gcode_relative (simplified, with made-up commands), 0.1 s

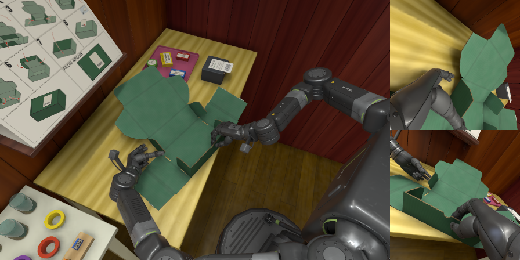R 452 -1 66, 20 23 -95, 97 6 22, 0, tips 16 44 123, 24 56 126, 7 56 125, -10 43 56, -22 42 51. L 621 190 60, -2 -98 -19, -79 -10 60, 96, tips 10 30 114, 21 -109 123, 4 -106 125, -10 -41 66, -21 -39 59. Base. Camera 195 441 852, 38 -45 -81, -73 -68 4

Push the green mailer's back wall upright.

T2 G91 G1 X0.1 Y0.0 Z-0.3
